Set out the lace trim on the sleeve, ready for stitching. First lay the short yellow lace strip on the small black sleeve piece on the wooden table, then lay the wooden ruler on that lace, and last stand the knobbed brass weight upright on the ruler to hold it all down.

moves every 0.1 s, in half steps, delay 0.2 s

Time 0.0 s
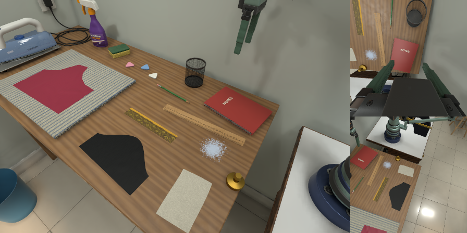C547 R554573391500600499557500582080

hold
R488508489
R469520475500500500494
R448530458
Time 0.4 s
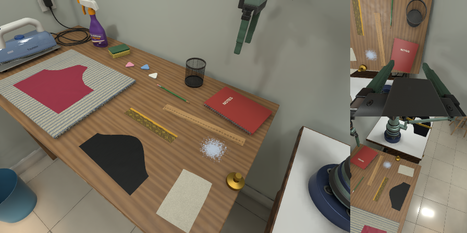C547 R554573391500600499557500582080

R432540444500502500496
R424546436
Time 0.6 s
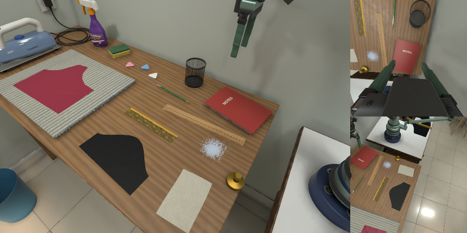C547 R548576386500600499557500582074

R422546436500502500496
R423546438
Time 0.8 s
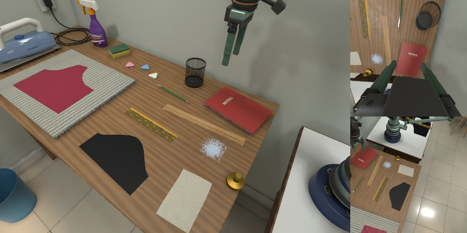C547 R540581379500600499558500581070

R423546438500502500496
R424546436
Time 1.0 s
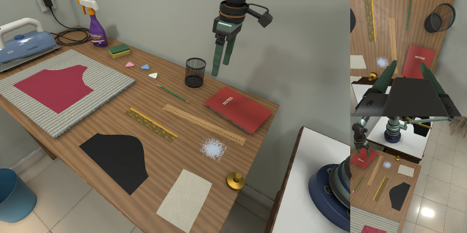C547 R532586373501600499558500581066

R424546436502502502497
R425548439
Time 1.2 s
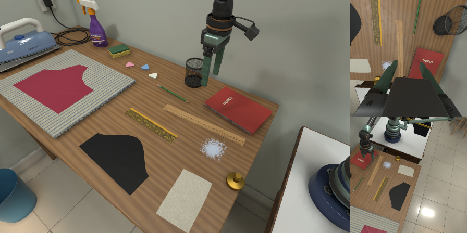C547 R524591366501600499559500581062

R428546443
R434548447
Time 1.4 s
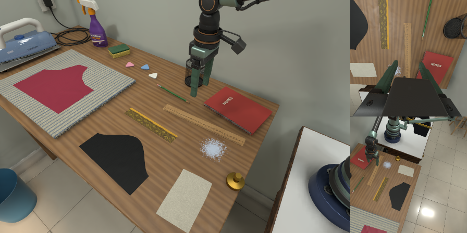C547 R516596360500600500559500580059

R439552450500502500496
R446554456
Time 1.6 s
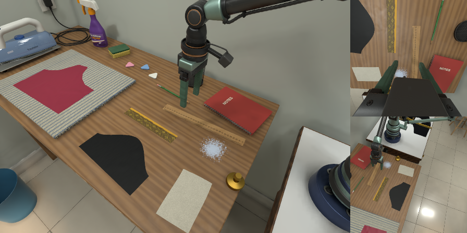C547 R511600355500600500559500580059

R453556461
R462560469
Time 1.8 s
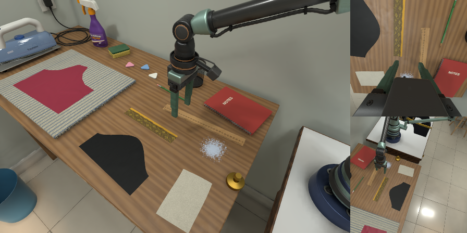C547 R503607349501600500560500580055

R472562478
R481558486
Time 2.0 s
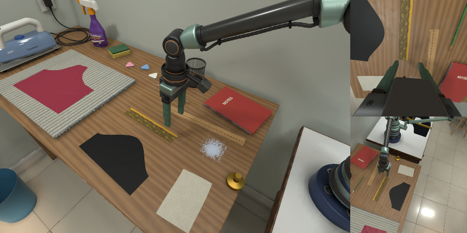C547 R500612346501600500560500580055

R488548491
R493532494
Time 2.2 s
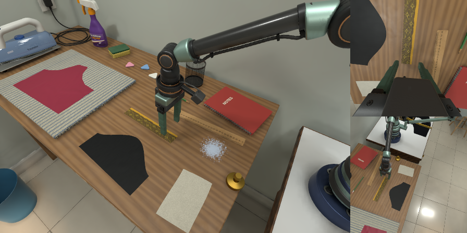C547 R497618344501600500560500580055

hold
R498502500
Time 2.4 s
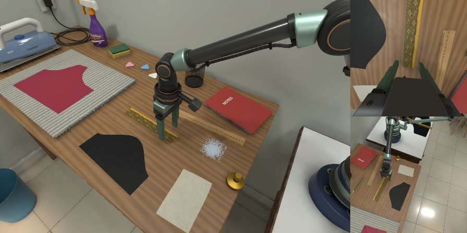C547 R496623343501600500560500580055

hold
R500500502500500500475
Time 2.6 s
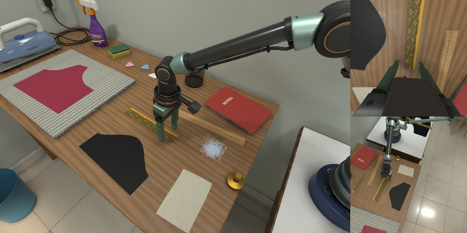C547 R496624343500600500560500580055

R504502501
R506506499
R508508500
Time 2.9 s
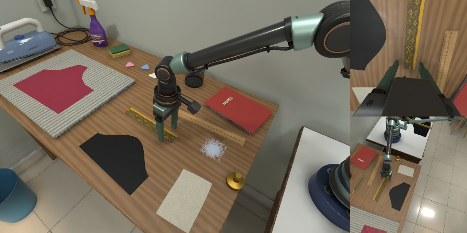C547 R496624343500600500560500580038

R506510499
R502510500
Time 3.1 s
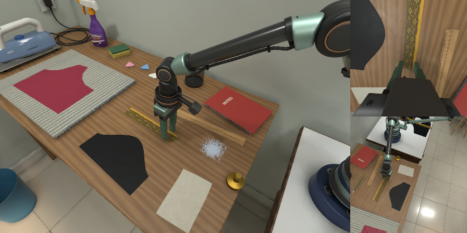C547 R497625343500600500560500580030

R500510500
R500510500
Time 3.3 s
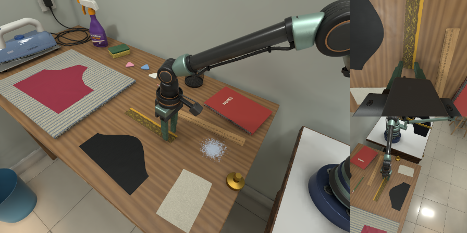C547 R497626343500600500560500580030

R500510500
R500510500
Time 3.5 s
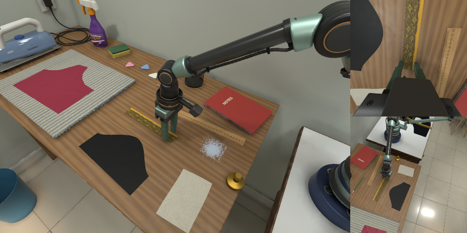C547 R497627343500600500560500580030

R500510500
R500500500
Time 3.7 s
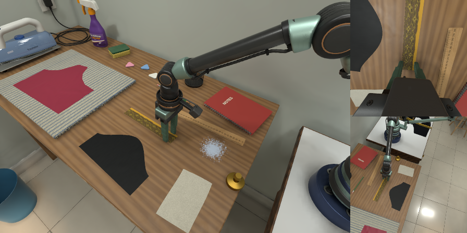C547 R497627343500600500560500580030

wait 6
R500502500500500500493
hold
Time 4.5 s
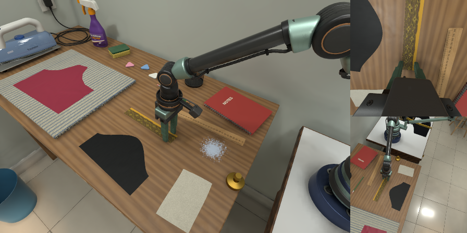C547 R497627343500600500560500580030

R502502500500500500493
R502502498500500500493
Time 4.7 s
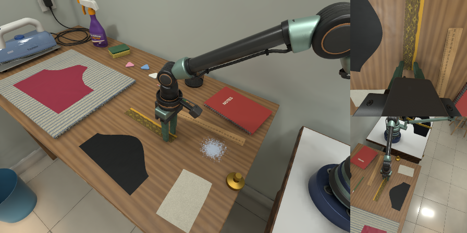C547 R497627343500600500560500580023

R500502498500500500493
R500502500500500500493
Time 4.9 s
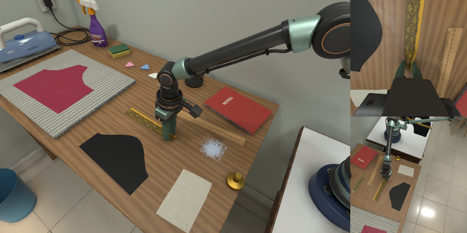C547 R497627343500600500560500580016

R500502500500500500495
R500502500500500500497
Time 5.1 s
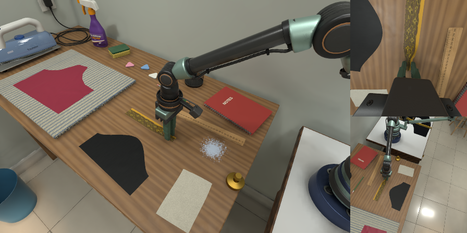C547 R497627343500600500560500580009

R500502500500500500497
hold
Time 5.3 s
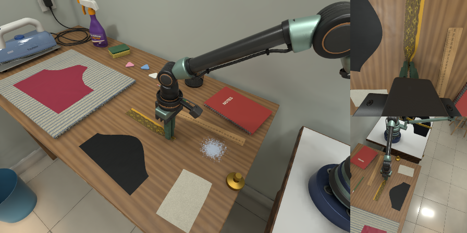C547 R497627343500600500560500580002

R500500500
R497496503502500502500
R490488508503500505504
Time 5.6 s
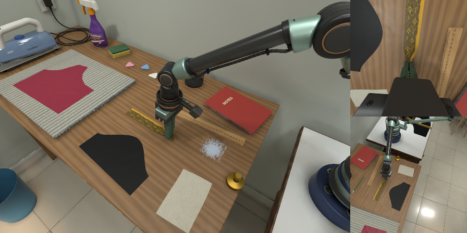C547 R497627343500600500560500580002

R482474515504498509500
R473460521505496515500
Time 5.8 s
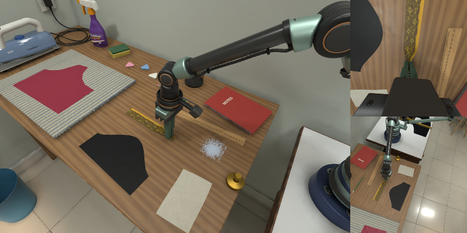C547 R497627343499600500560500580002

R463446529508496520500
R453434535511496525500
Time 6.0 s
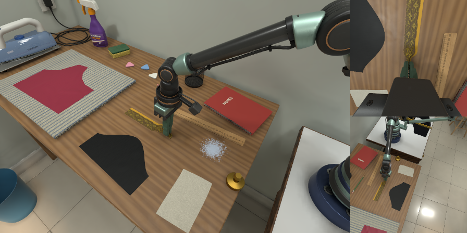C547 R494622346493600503559502581002

R444422541514494530500
R437412546517492532500
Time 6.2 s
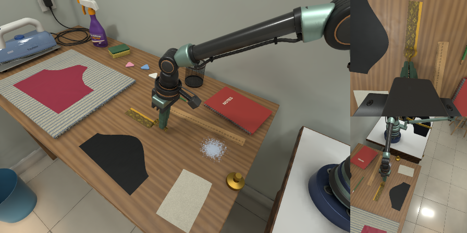C547 R489616349485599506558504582002

R433408545519492535500
R430412540519492533500
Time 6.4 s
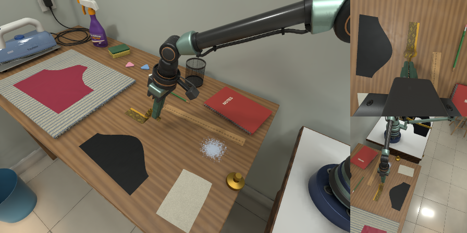C547 R482607354473596511555506584002

R425418527519490533500
R422428512518488531500
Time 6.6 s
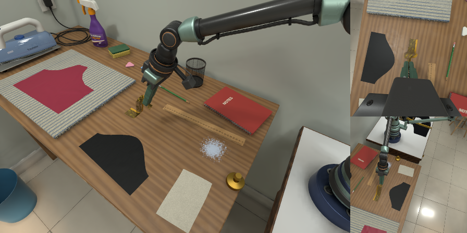C547 R475597358461591516551507586002

R416440492516486528500
R412454473515482524500
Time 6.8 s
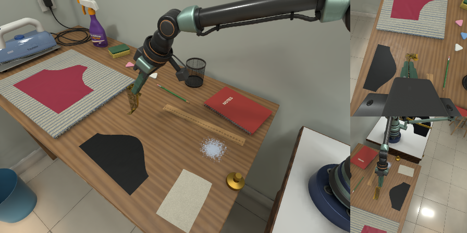C547 R469591359453586519548506587002

R408466453514480521500
R409476439512480521500
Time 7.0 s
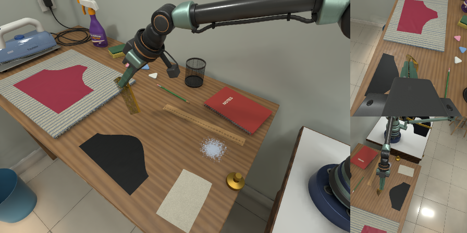C547 R458584357442579521541505591002

R416484435510482519500
R427490439509482514500
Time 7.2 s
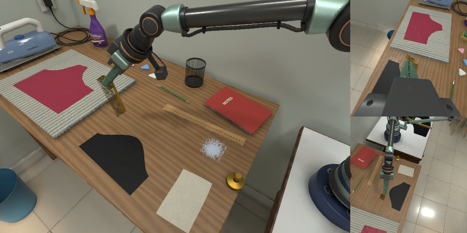C547 R448582351435574520534504594002

R440494446508486510500
R454496457505488507500
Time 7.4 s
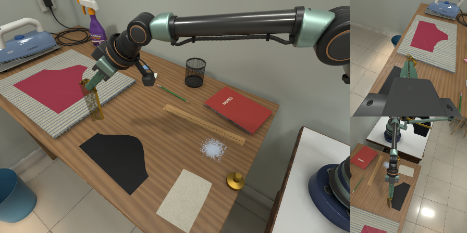C547 R440581345431569519528502596002

R470498471503494507500
R481500482503496505500
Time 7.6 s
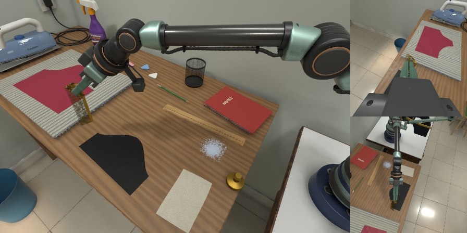C547 R435580341428567517524501597002

R490498492
hold
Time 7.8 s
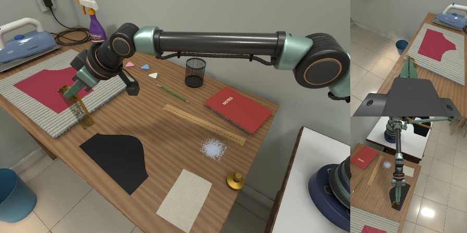C547 R433580339426566516522500598002

hold
R500500500500500500500
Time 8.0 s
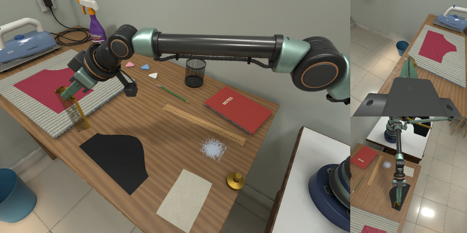C547 R433580338426565516522500598002

hold
hold
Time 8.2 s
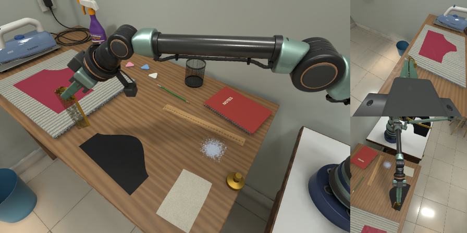C547 R433580338426565516522500598002

hold
R505520497498500498500
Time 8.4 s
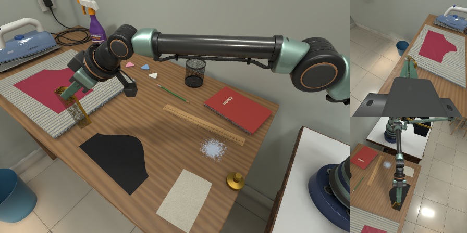C547 R433580338426565516522500598002

R510542492495502495500
R523556480490504490500
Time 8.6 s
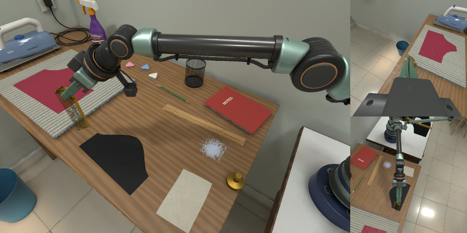C547 R433581338427566516522500598002

R535560473485506482500
R545558465483508476500
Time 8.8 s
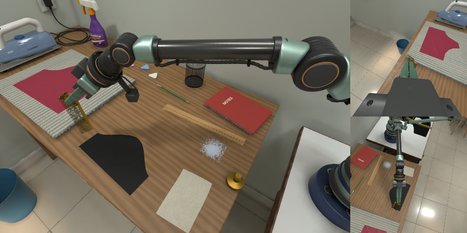C547 R435587336429569515523503597002

R548554459481510473500
R551550456482512471500
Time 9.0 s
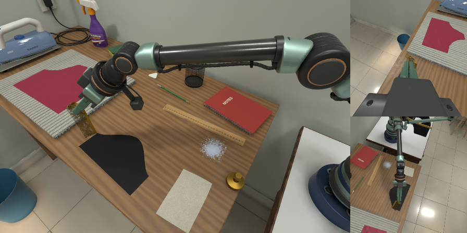C547 R438592334433573514526505597002

R553550456482514471500
R553548456482514469500
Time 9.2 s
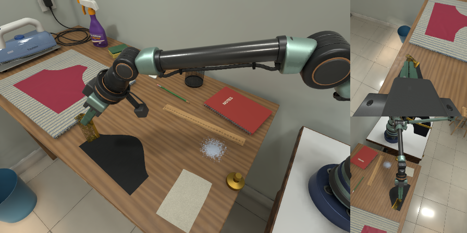C547 R445599329444582510531510594002

R553548456484514470500
R550550458486514470500
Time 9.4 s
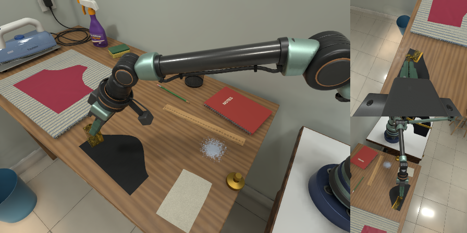C547 R449603325450586508536512593002

R550552458488516471500
R550552458488516469500
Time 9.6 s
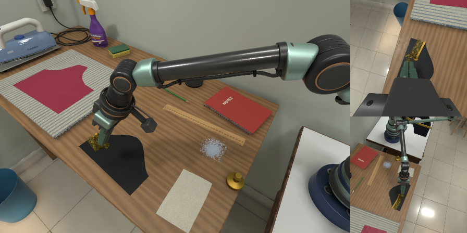C547 R456609320463593505544512589002

R548552459490516469500
R548554459492516470500
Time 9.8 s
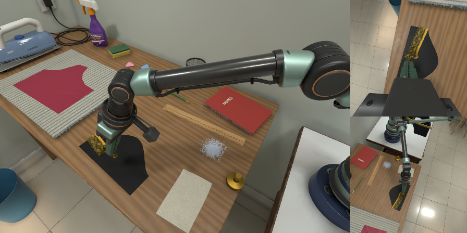C547 R461614316474596503550511586002

R545552463494518470500
R537542471495514476500
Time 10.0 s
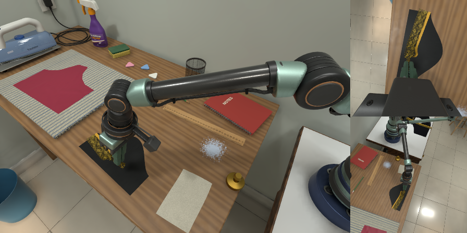C547 R465618312482598502555509583002

R527530477498510483500
R513514488
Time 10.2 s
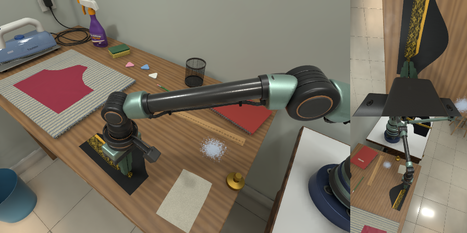C547 R470625308494600500561503579002

R505506497
R500500500500500500500
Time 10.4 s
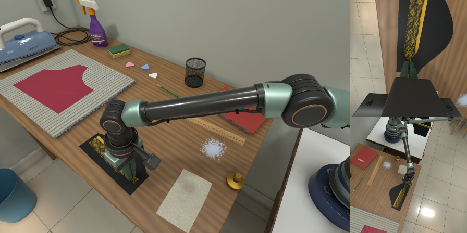C547 R472627307498600500563501578002

hold
hold
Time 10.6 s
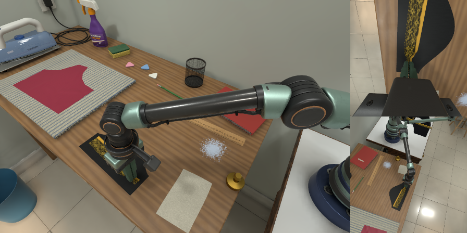C547 R472627307498600500563501578002

R500500500500500500534
hold
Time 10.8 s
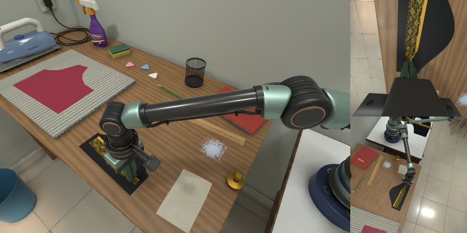C547 R472627306498600500563501578002

hold
hold
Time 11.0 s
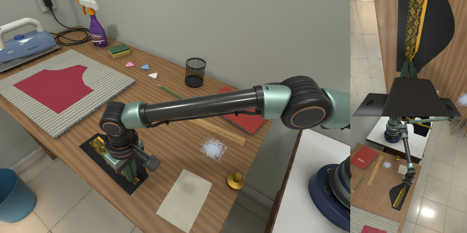C547 R472627306498600500563501578028

R502496502
R509472506
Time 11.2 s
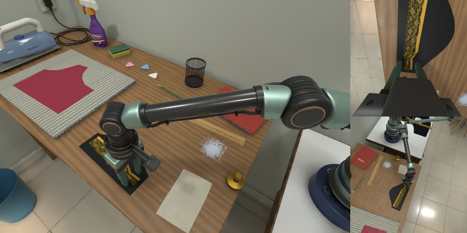C547 R472627306498600500563501578036

R520448513500500500503
R540444523500498500500
